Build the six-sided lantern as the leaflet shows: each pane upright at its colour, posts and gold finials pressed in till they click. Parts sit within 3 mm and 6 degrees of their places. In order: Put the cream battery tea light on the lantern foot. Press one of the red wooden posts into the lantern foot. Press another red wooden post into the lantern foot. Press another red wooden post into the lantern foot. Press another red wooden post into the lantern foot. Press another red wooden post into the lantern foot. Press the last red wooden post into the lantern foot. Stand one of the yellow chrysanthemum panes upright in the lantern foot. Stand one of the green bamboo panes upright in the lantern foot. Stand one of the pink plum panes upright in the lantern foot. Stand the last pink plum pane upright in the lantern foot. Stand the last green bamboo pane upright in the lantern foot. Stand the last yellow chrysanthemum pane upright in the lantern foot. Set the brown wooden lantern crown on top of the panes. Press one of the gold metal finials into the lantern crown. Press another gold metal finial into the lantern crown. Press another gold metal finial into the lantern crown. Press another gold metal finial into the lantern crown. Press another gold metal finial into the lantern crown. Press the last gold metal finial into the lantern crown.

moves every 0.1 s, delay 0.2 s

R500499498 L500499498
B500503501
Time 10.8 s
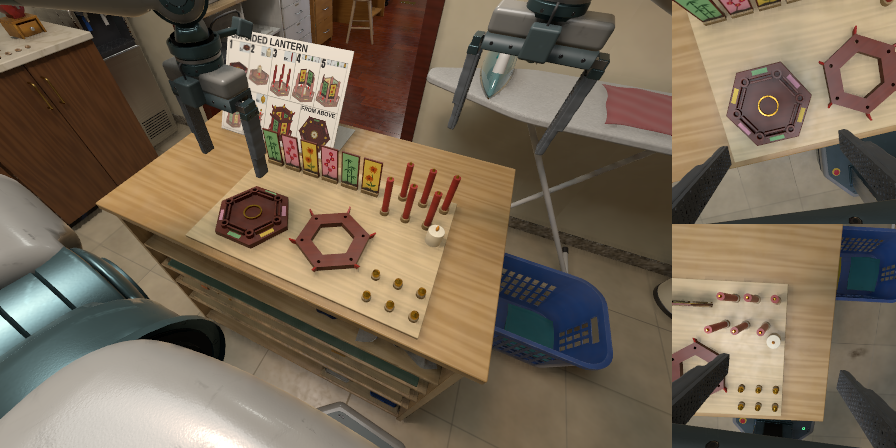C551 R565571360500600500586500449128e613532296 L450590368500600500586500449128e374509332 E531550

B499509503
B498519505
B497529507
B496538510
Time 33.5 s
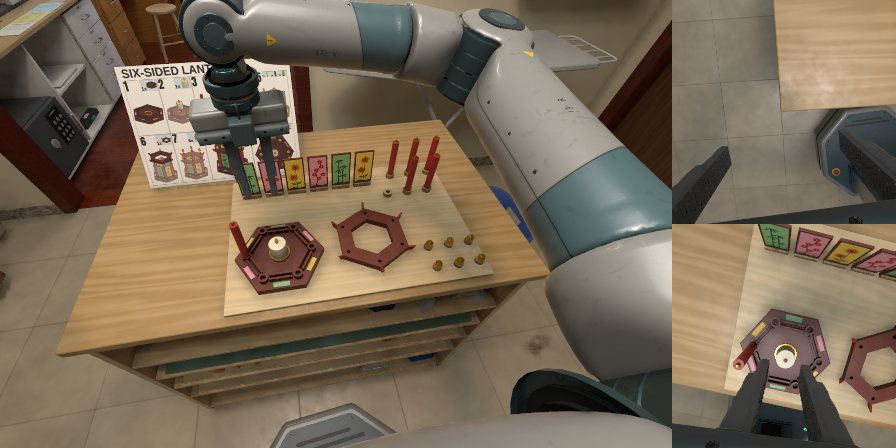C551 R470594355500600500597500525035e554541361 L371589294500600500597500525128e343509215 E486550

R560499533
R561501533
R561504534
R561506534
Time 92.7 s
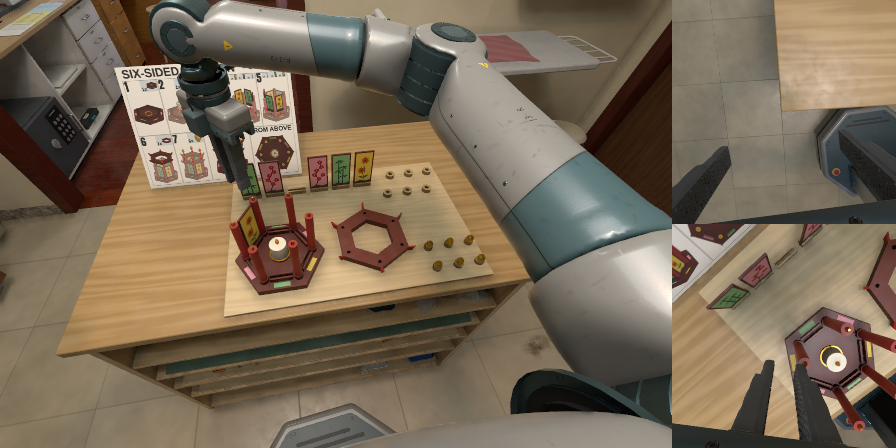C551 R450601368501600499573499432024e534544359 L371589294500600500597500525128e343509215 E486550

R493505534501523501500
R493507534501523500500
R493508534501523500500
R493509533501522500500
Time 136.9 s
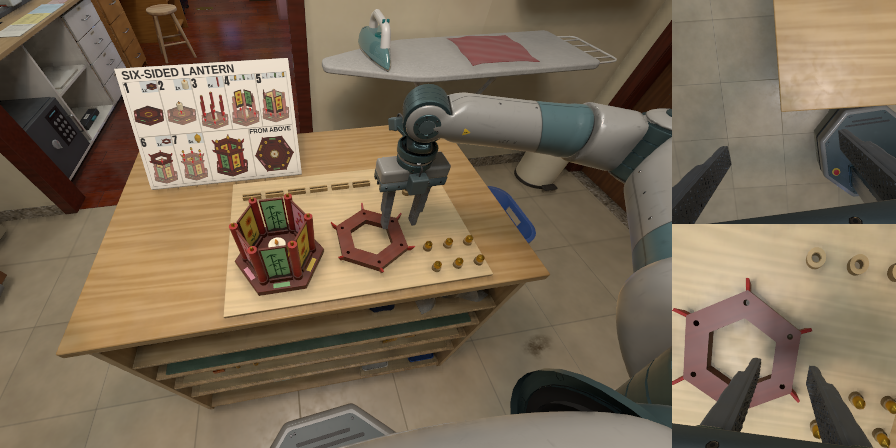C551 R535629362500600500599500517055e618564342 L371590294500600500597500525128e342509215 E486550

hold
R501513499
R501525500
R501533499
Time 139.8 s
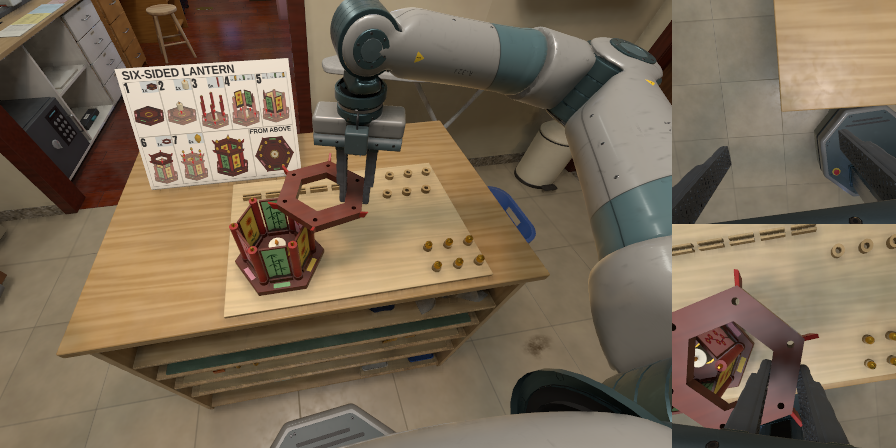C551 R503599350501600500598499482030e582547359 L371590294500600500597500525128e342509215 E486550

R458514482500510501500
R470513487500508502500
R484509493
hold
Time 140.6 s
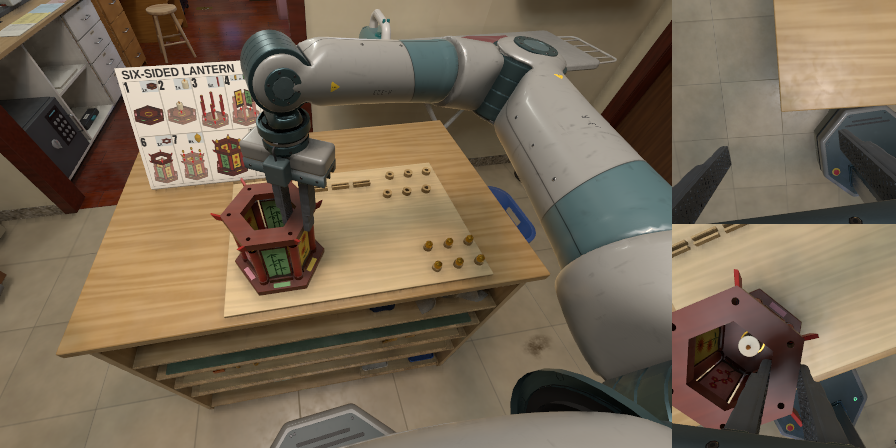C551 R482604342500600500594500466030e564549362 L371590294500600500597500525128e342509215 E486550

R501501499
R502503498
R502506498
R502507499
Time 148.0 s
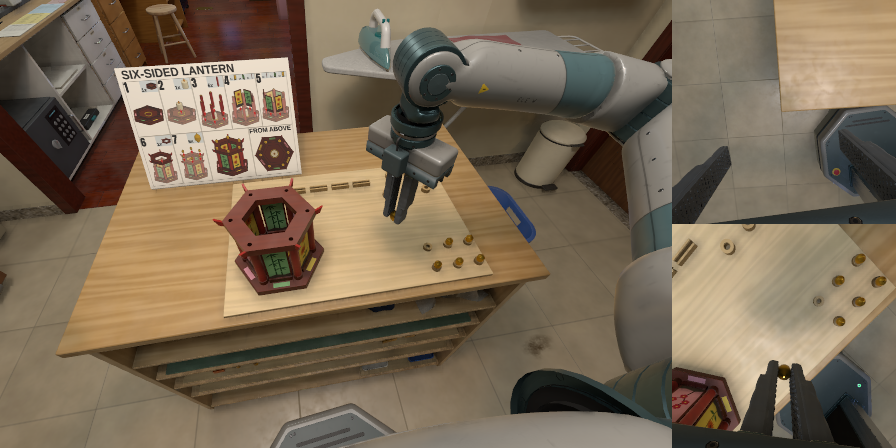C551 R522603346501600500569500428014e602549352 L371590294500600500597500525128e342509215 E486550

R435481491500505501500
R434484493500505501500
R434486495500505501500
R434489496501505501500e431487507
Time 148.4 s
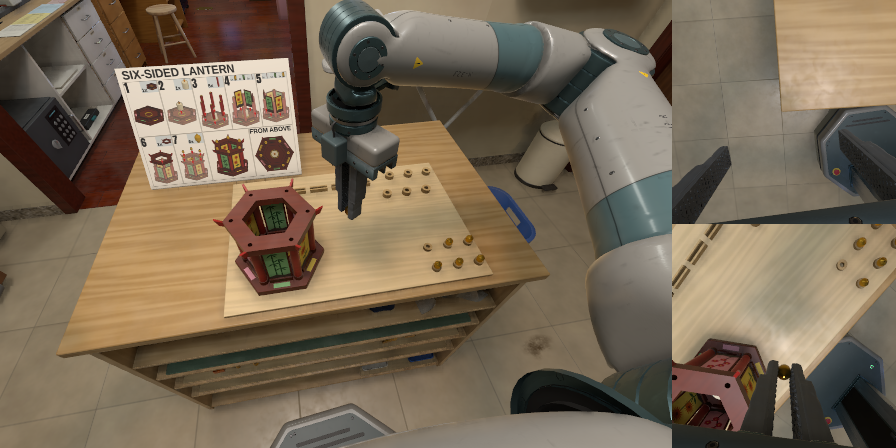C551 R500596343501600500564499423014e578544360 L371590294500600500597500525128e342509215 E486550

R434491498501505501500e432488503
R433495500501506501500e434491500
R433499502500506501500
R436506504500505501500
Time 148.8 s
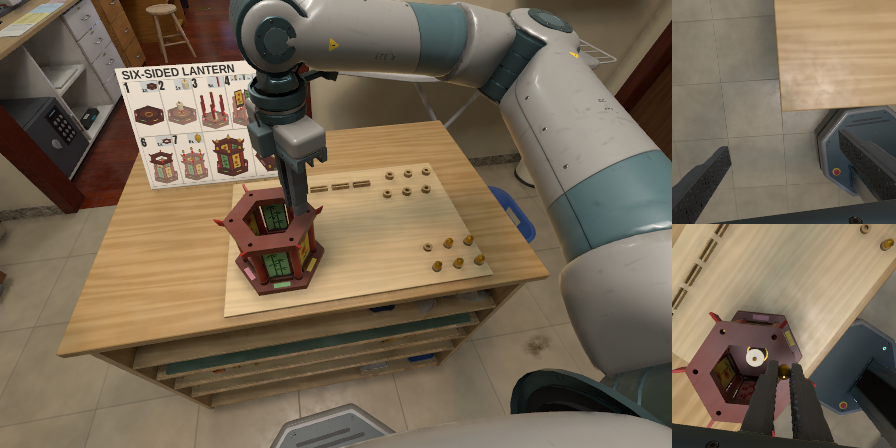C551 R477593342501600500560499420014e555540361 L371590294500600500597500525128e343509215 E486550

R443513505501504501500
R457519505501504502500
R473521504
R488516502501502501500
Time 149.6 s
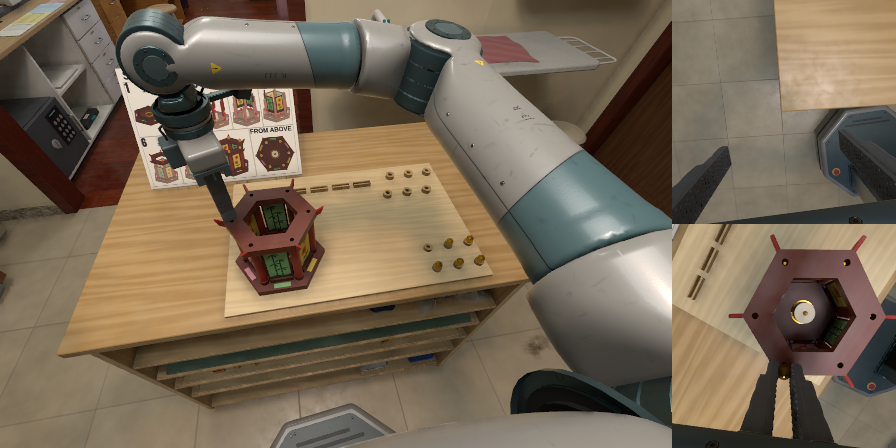C551 R451600344501600500553500415014e533543359 L371590294500600500597500525128e343509215 E486550

hold
hold
R503499499
hold
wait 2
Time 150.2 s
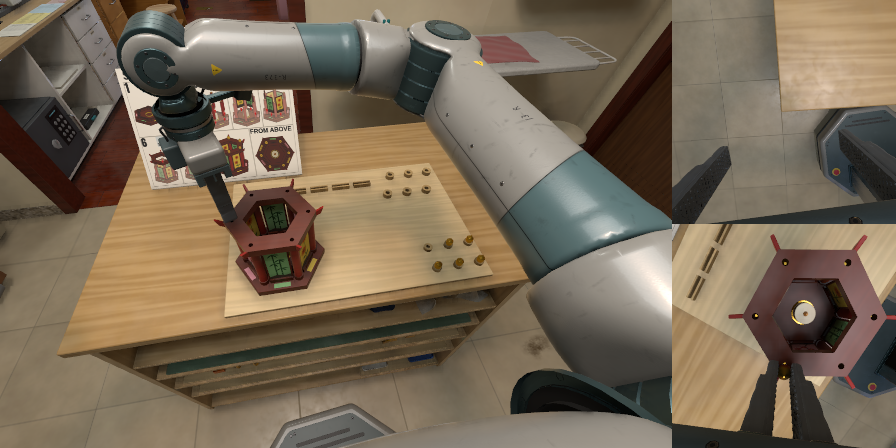C551 R451601344501600500553500415014e534543359 L371590294500600500597500525128e343509215 E486550

hold
R501501499
R501503499
R501506499
R501508499
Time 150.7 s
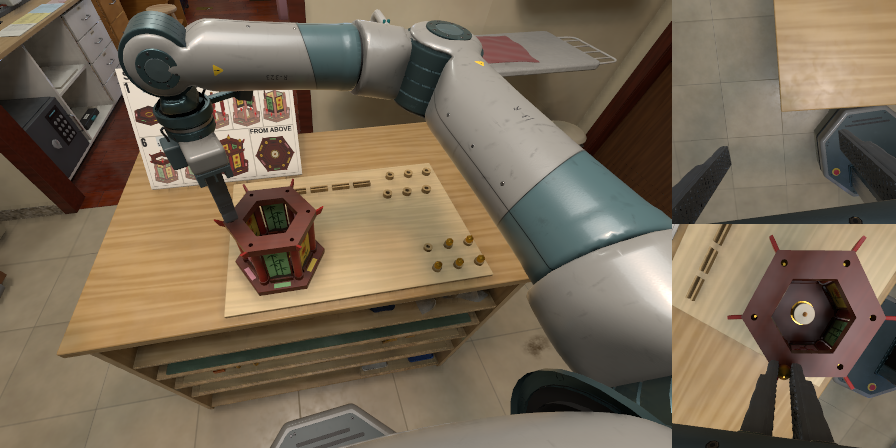C551 R451601344501600500553500415014e534544359 L371590294500600500597500525128e343509215 E486550

R501510499
R501510499
hold
hold
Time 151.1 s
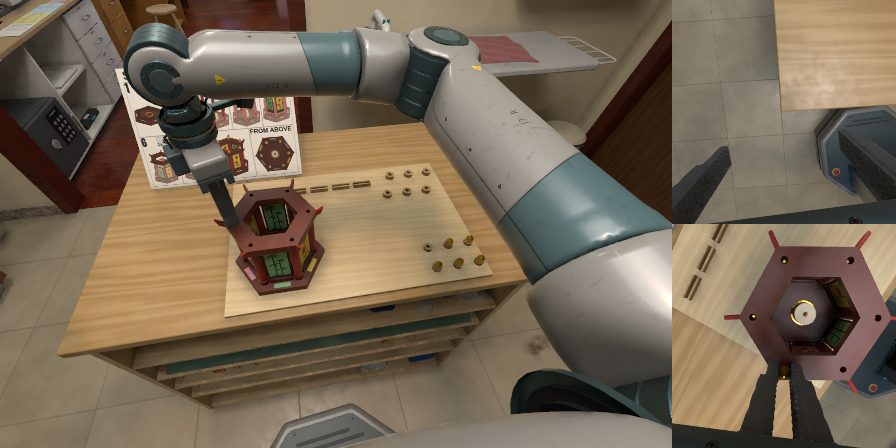C551 R451604344501600500553500415014e534545359 L371590294500600500597500525128e343509215 E486550

R502500499
R502497499
R502496499
hold
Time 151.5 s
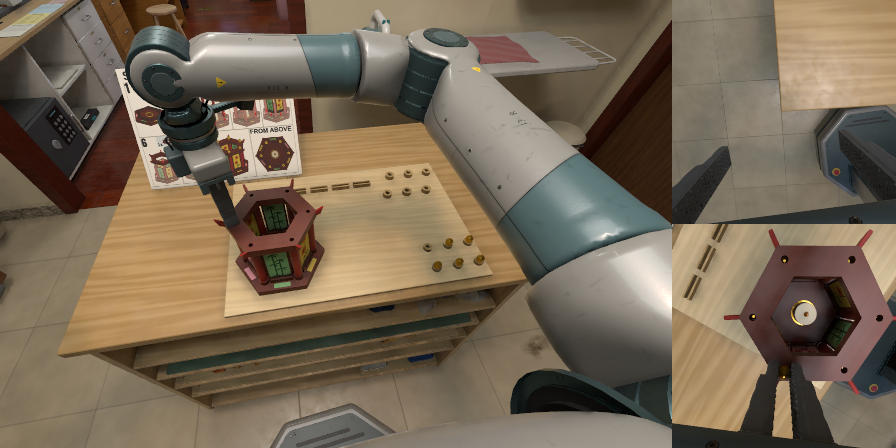C551 R451604344500600500553500415014e534545359 L371590294500600500597500525128e343509215 E486550

hold
R501498499
hold
hold
R501499499
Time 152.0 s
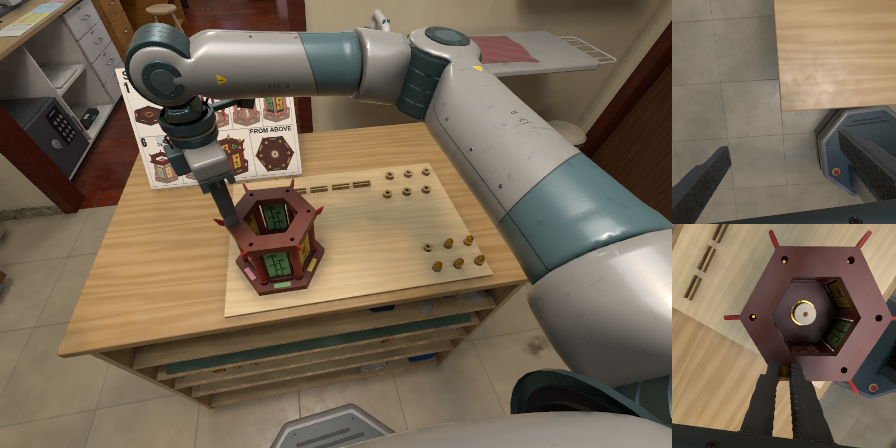C551 R451603344500600500553500415014e534545359 L371590294500600500597500525128e343509215 E486550

R501500499500500500519
hold
hold
hold
R502498500
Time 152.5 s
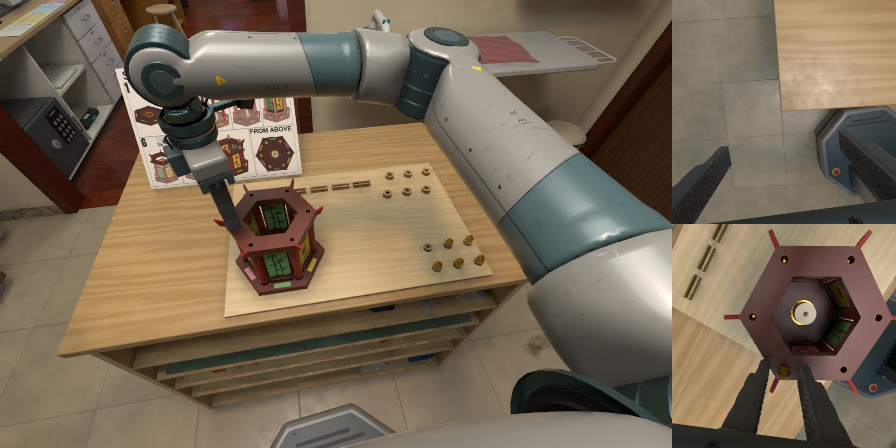C551 R451604344500600500553500415033e534545359 L371590294500600500597500525128e343509215 E486550

R506486501500498500500
R513473502500495501500
R528466504500493501500
R543468507500491500500
R555478508500490500500e551481504
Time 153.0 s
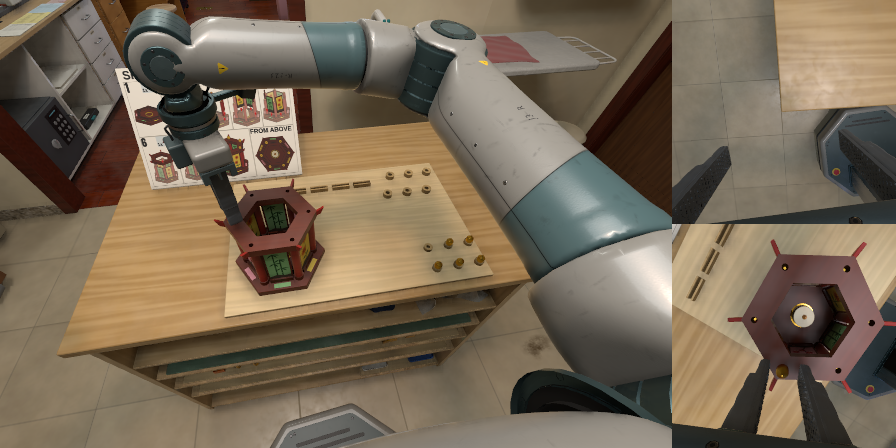C551 R455597344500600500556500417033e538542360 L371590294500600500597500525128e343509215 E486550

R563487508500490500500e559480502
R566496506500490500500e565487500
R567502504499490499500
R567508503499490499500
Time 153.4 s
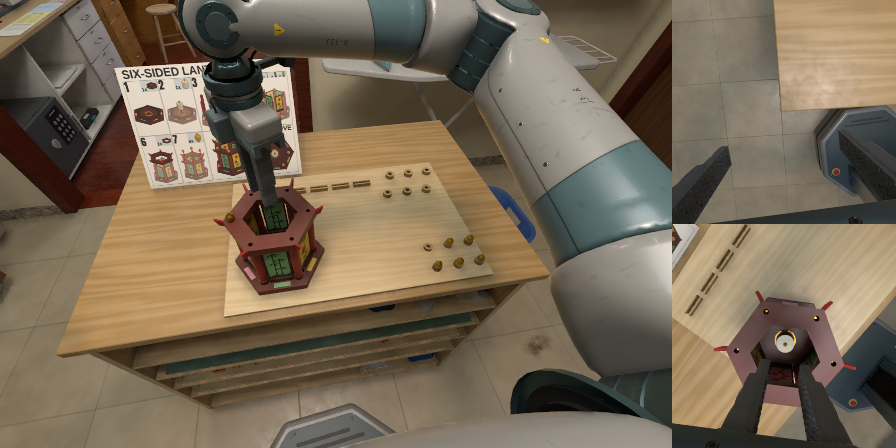C551 R471591347499600501564501424033e551536361 L371589294500600500597500525128e343509215 E486550

R567511502499490499500
R567514500500490499500
R566517498500490499500
R565519497500490500500
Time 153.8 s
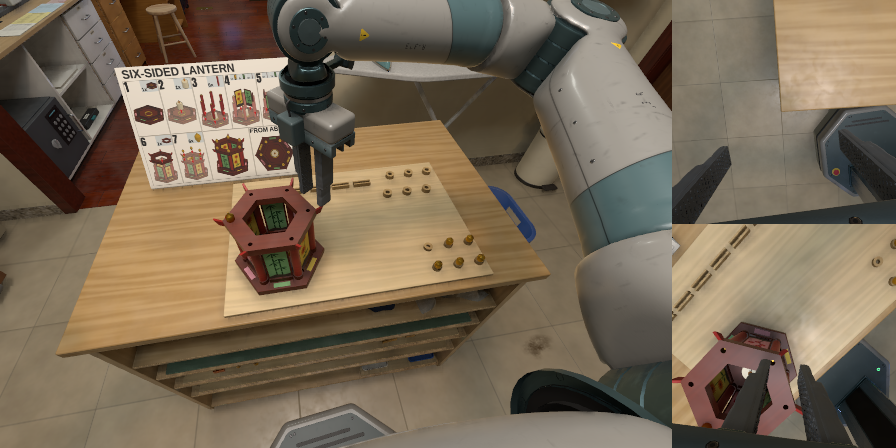C551 R496594348500600500574501433033e580539359 L371589294500600500597500525128e343509215 E486550

R564521496499490500500
R563523494499490499500e563516475
R563525493500490499500
R561527492500490499500
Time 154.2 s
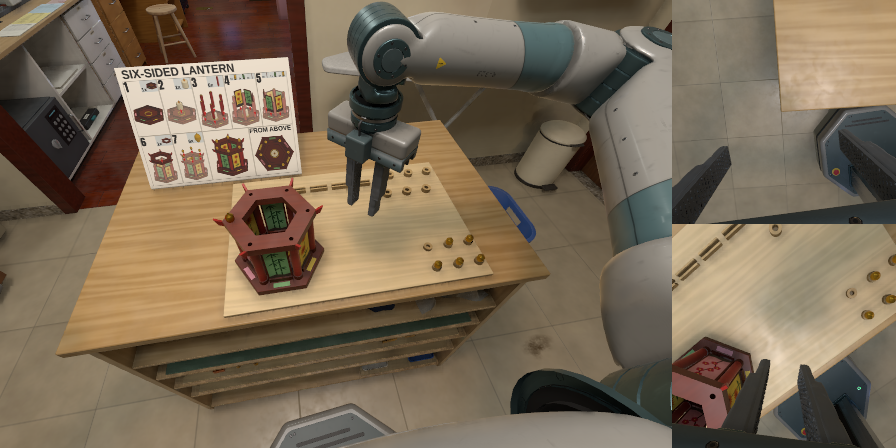C551 R515600348499600500581501441033e597544354 L371589294500600500597500525128e342509215 E486550

R560529490500490499500
R558531490500490500500
R556533489500490500500
R551536488500490500500
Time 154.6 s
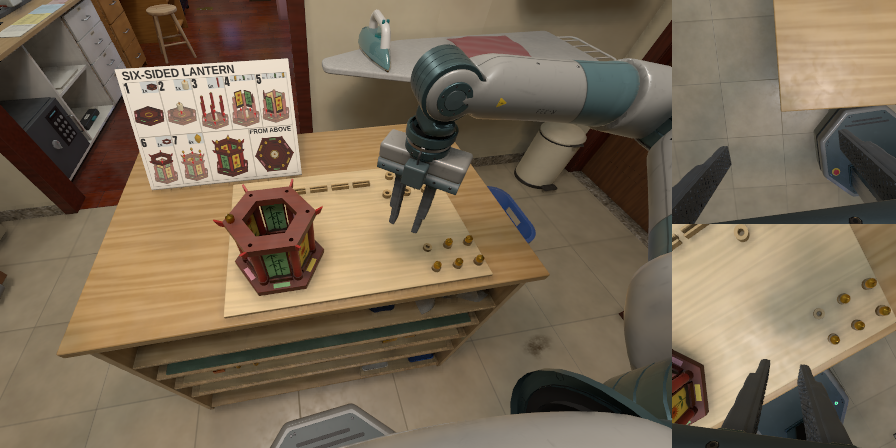C551 R538612345500600500588500453033e622552340 L371590294500600500597500525128e342510215 E486550

R544538488500491499500
R532535491500492499500
R520530494500494499500
R510518497
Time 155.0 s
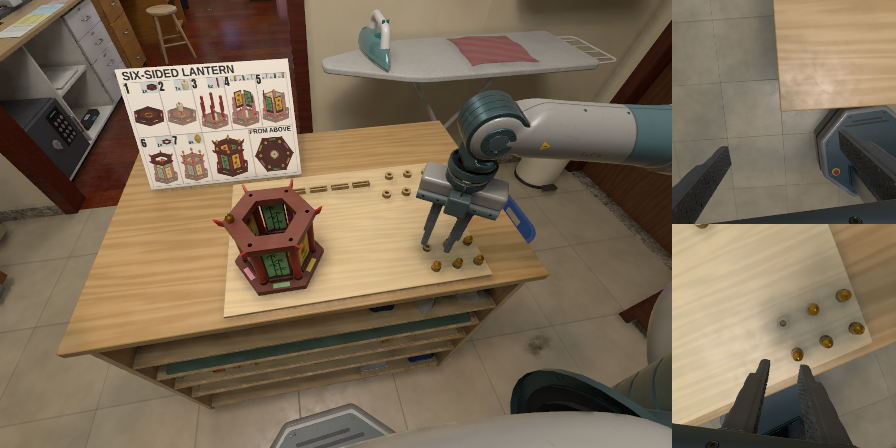C551 R552623342500600500592500462033e634556329 L370590294500600500597500525128e342510215 E486550

R504509498
hold
hold
hold
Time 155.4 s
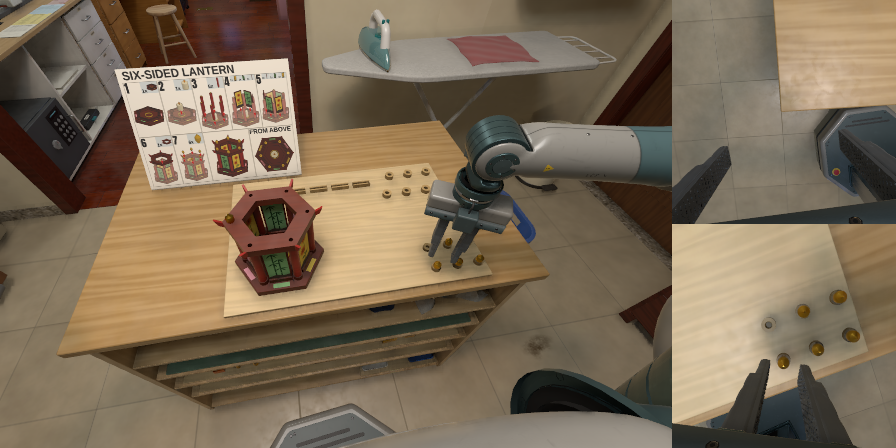C551 R556630341500600500594500465033e639559324 L370590294500600500597500525128e342509215 E486550

hold
hold
hold
R499499499
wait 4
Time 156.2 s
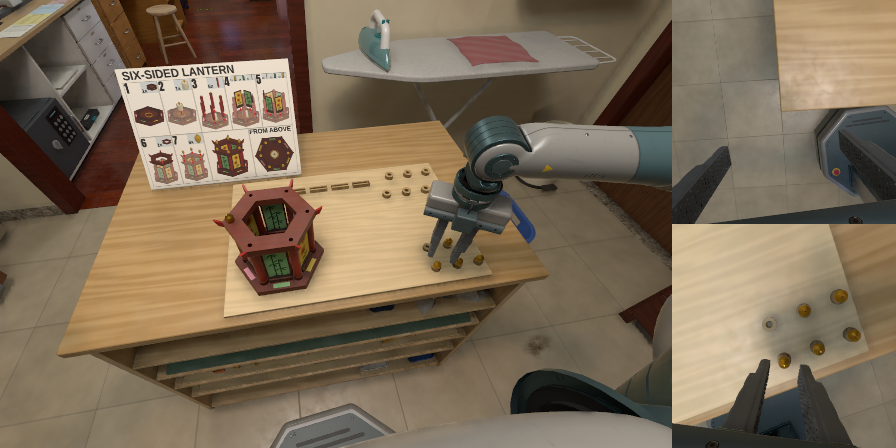C551 R555630341500600500594500465033e638559324 L370590294500600500597500525128e342509215 E486550

R501510499
R501520499
R501527499
R501525499
R501516499
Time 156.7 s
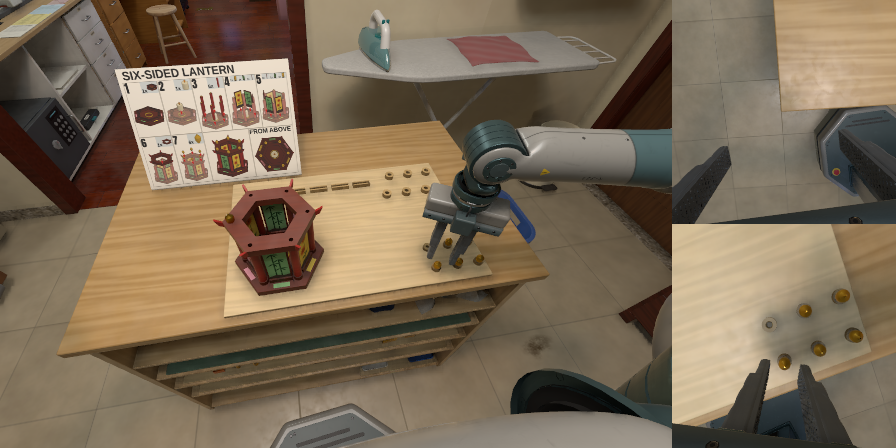C551 R555634341500600500594500465033e638562324 L370590294500600500597500525128e342509215 E486550

hold
R500501499
R500500499500500500466
hold
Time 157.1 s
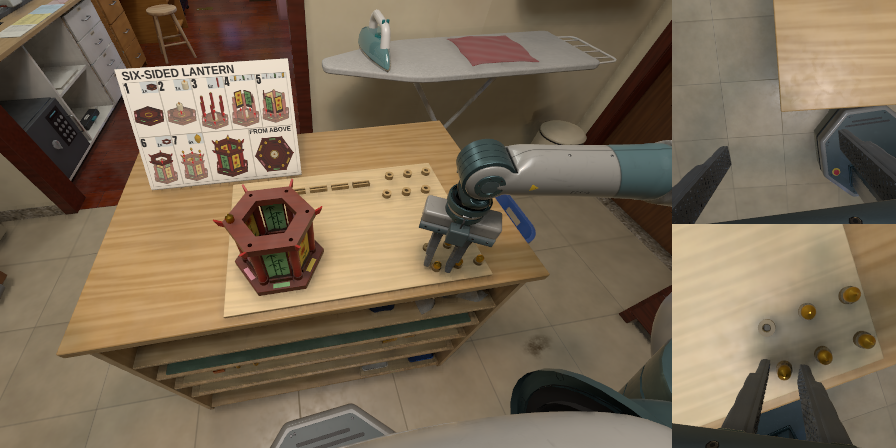C551 R555639341500600500594500465033e638564324 L370590294500600500597500525128e342509215 E486550

hold
hold
R500497500
R500484500
R499469499500498501500
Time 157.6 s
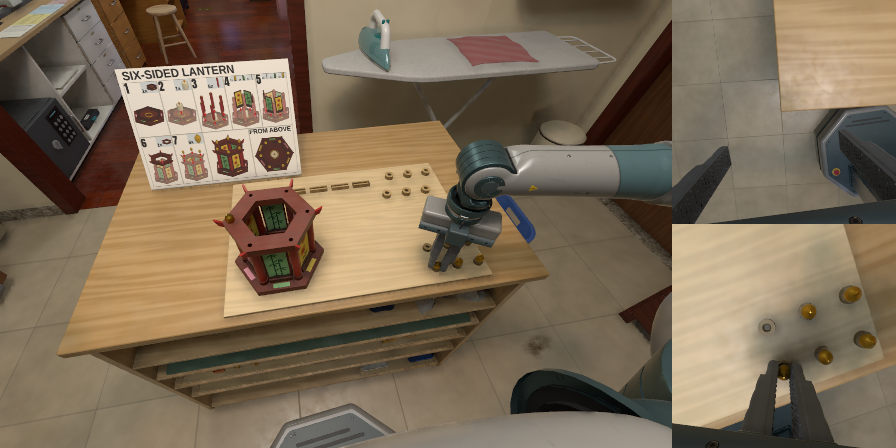C551 R555639341500600500594500465015e638564324 L370590294500600500597500525128e342510215 E486550

R491453499501495501500
R481445498500492500500
R468445498500491500500
R458449498500490499500e460479542
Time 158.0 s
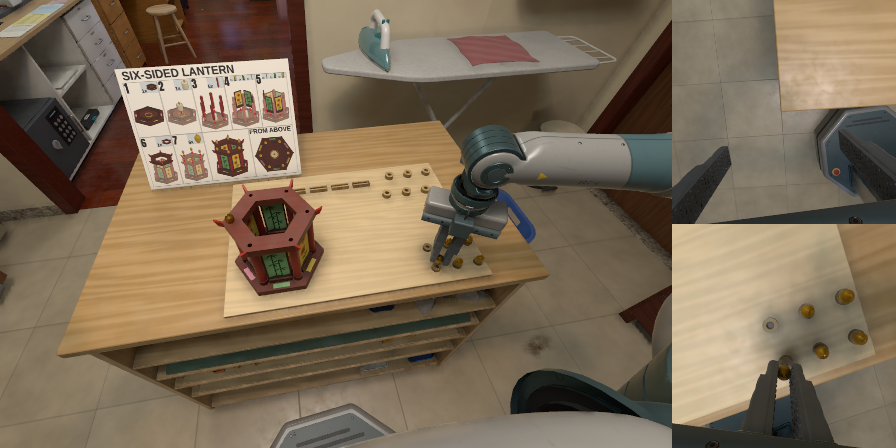C551 R554629341499600501595501468014e636559326 L370590294500600500597500525128e342509215 E486550

R450456499500489500500e450479546 Le501499502
R445461501500489500500e443479547
R442466502499489500500e439482543 Le501498501
R440469504499489500500e436482540
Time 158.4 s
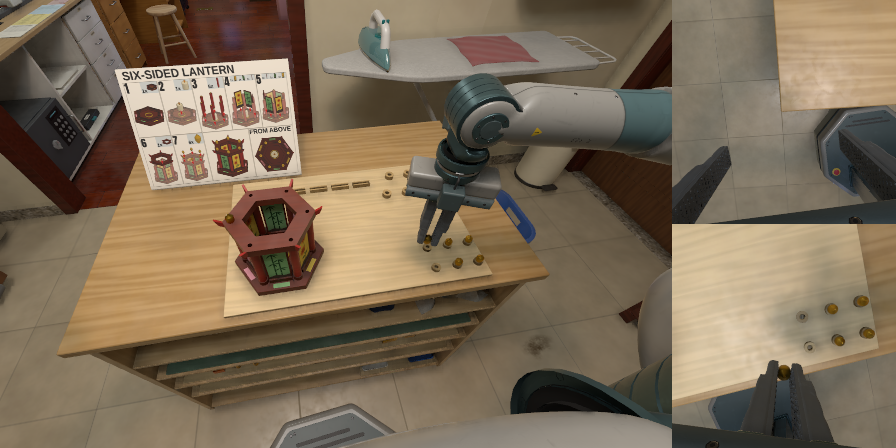C551 R542613341500600501598500478014e626554336 L370590294500600500597500525128e342509215 E486550

R439473505500489500500
R438476507500490501500
R437478509501490501500
R437480511500489501500
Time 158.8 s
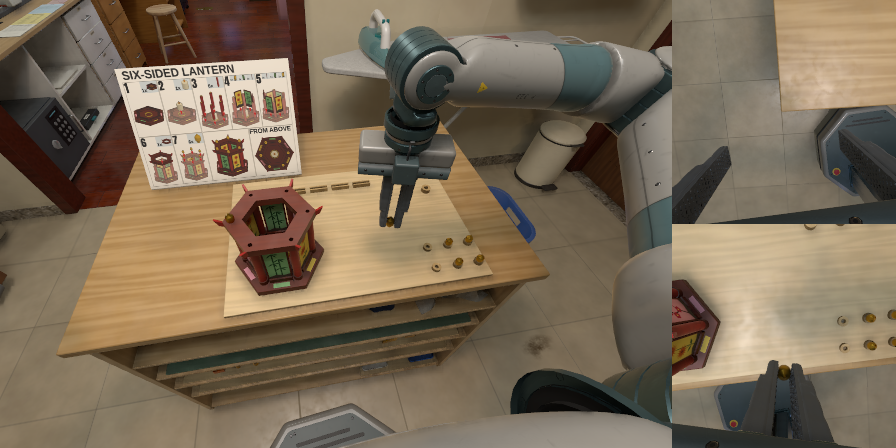C551 R519601342501600500600499493014e599546353 L371590294500600500597500525128e342509215 E486550

R437483513501489501500
R437485514501489501500e437489513
R437488516501489501500
R437491518501489501500
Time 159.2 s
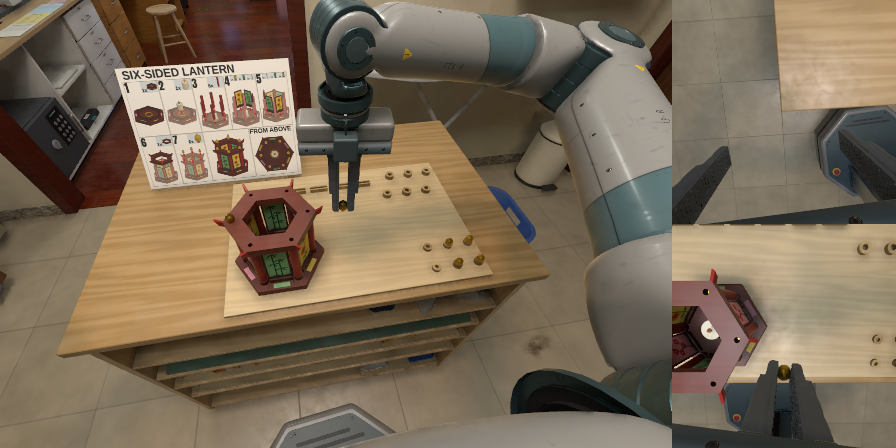C551 R497595346501600499600500505014e577542360 L371590294500600500597500525128e343509215 E486550

R437495520501490501500
R439500522501490501500
R442507523501490501500
R449513522501490501500
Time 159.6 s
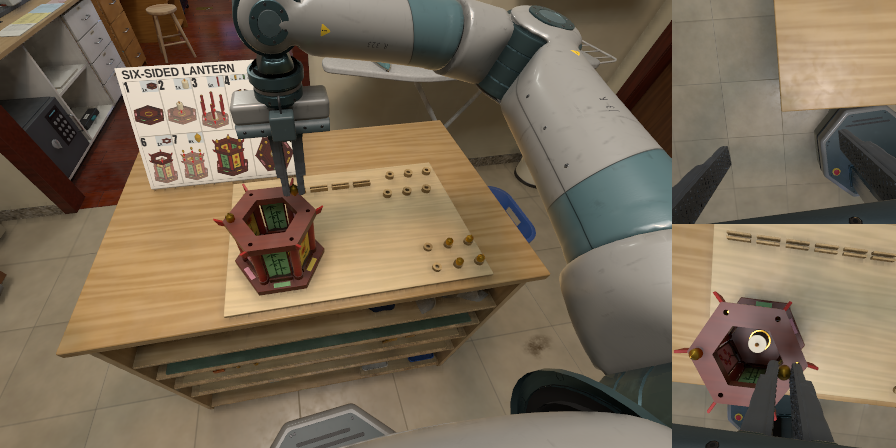C551 R478592351501600499599500516014e561540361 L371590294500600500597500525128e343509215 E486550

R463519517501492501500
R477521512501494501500
R490517507
hold
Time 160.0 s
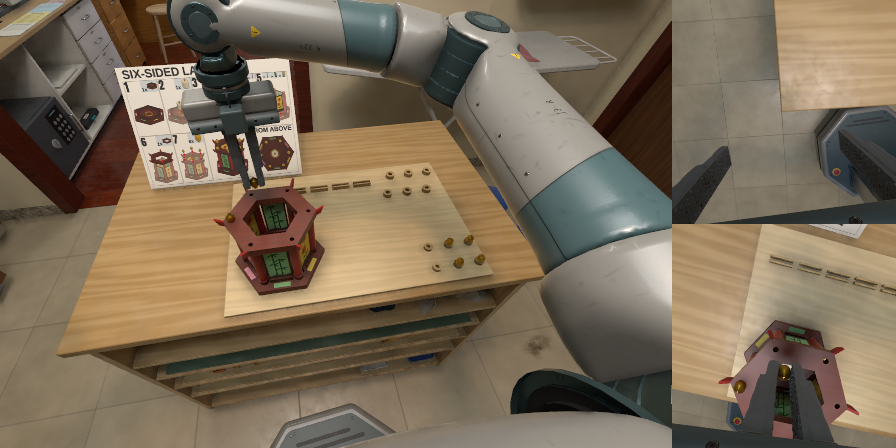C551 R460596359501600499596500528014e544542361 L371590294500600500597500525128e343509215 E486550

hold
hold
hold
hold
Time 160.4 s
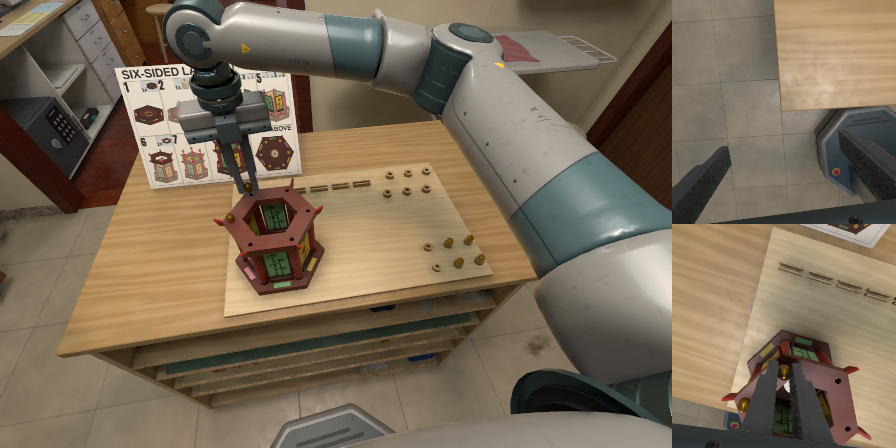C551 R457600360500600500595500530014e541545360 L371590294500600500597500525128e343509215 E486550

hold
R502499499
R503499499
hold
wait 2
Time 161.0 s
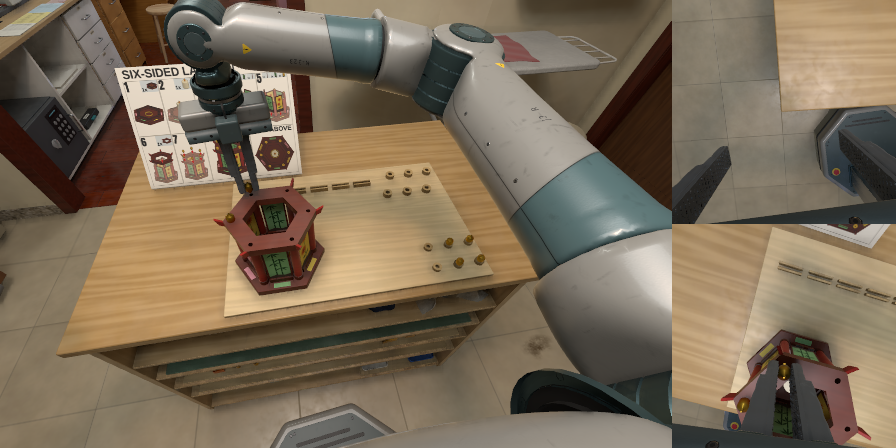C551 R457600360500600500595500530014e542545361 L371590294500600500597500525128e343509215 E486550

R501501499
R501503499
R501506499
R501508499
R501510499
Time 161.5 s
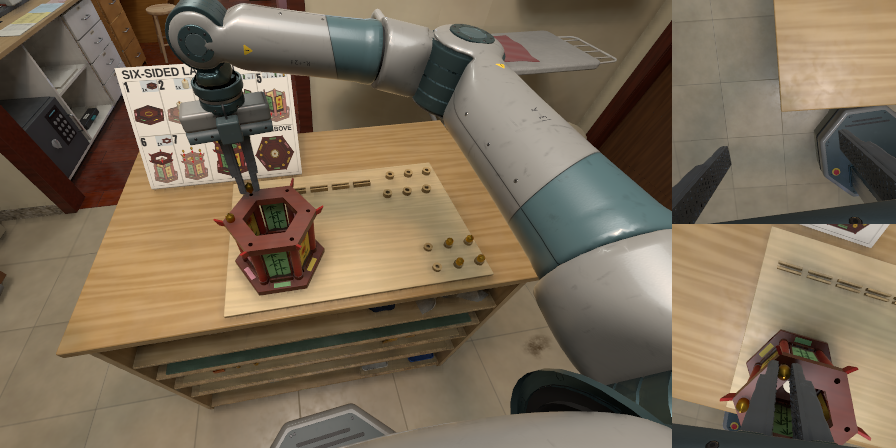C551 R457601360500600500595500530014e542545361 L371590294500600500597500525128e343509215 E486550

R501509499
R501506499
hold
R502500499
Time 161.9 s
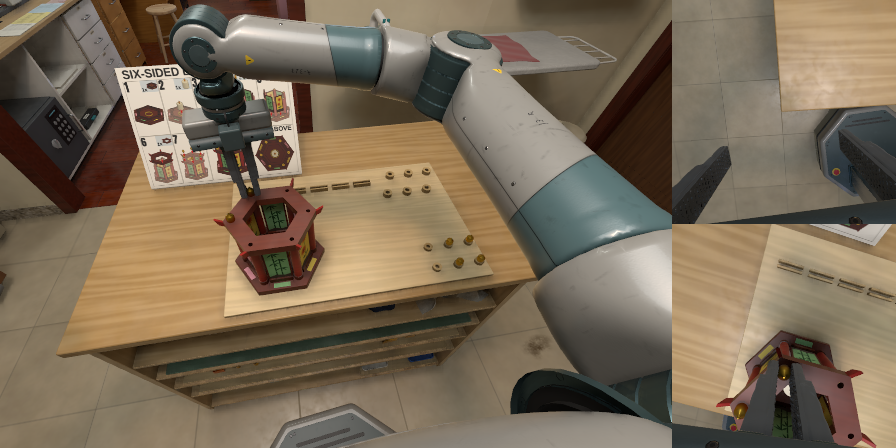C551 R457604361500600500595500530015e542547361 L371590294500600500597500525128e343509215 E486550

R502496499
hold
hold
R501496498
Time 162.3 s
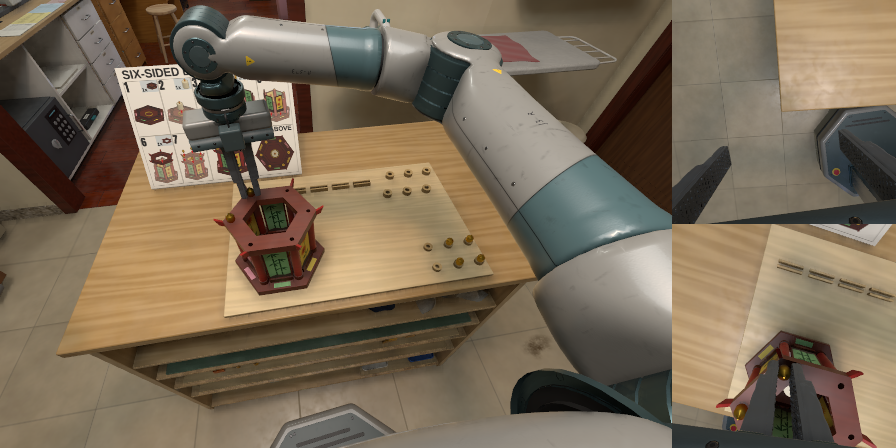C551 R457603360500600500595500530015e542547361 L371590294500600500597500525128e343509215 E486550

hold
hold
hold
R501500499
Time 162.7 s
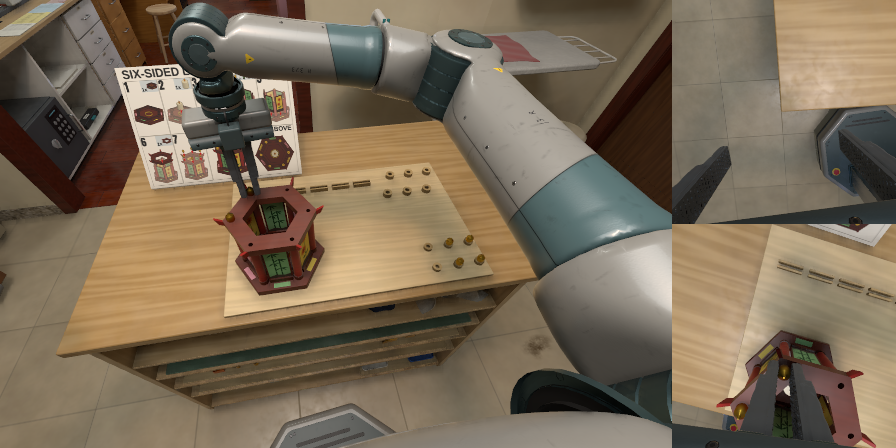C551 R457603360500600500595500530014e542546361 L371590294500600500597500525128e343509215 E486550

R501501499500500500519
R502502499
hold
R502500500
R502497500
